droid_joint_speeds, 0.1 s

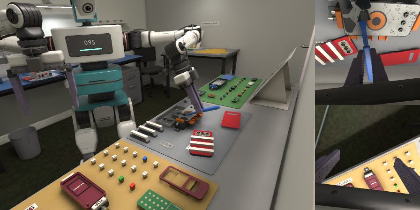R joints 105 26 -91 78 -78 98 -127, 521 -131 190, 0 0 -100, 0 100 0, 128. L joints 99 63 -103 108 67 -84 94, 510 395 83, 29 31 -91, -73 68 -1, 16. Torso joints 310. Camera 1133 40 417, -88 25 -40, 29 96 -5

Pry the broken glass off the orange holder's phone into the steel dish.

[-0.01, 0.01, 0.00, 0.01, -0.01, -0.01, 0.00, 0.00, 0.24, 0.00, -0.27, 0.20, 0.11, -0.01, 0.11, 1.00, 0.007]
